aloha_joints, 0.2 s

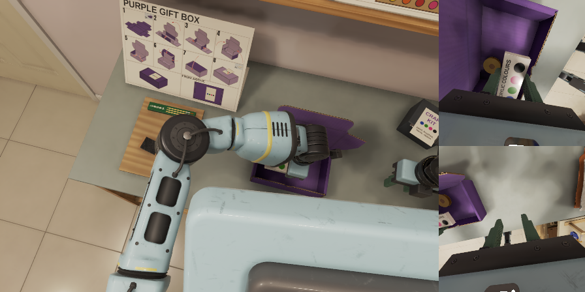R joints 133 46 -118 105 102 -76 53, 486 -255 211, 0 -1 -100, 1 -100 1, 40. L joints 113 9 -109 84 95 -72 -15, 490 4 111, -1 1 -100, -100 -2 1, 44. Torso joints 453. Base. Camera 214 151 977, 31 8 -95, 27 -96 0
[1.972, 0.157, -1.901, 1.461, 1.654, -1.260, -0.263, 0.40, 2.324, 0.807, -2.062, 1.828, 1.783, -1.320, 0.920, 0.36, 0.453, 0.000, 0.000, 0.000]

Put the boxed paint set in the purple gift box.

[1.907, 0.125, -1.936, 1.411, 1.610, -1.205, -0.264, 0.31, 2.321, 0.806, -2.063, 1.828, 1.782, -1.318, 0.920, 0.36, 0.454, 0.000, 0.000, 0.000]
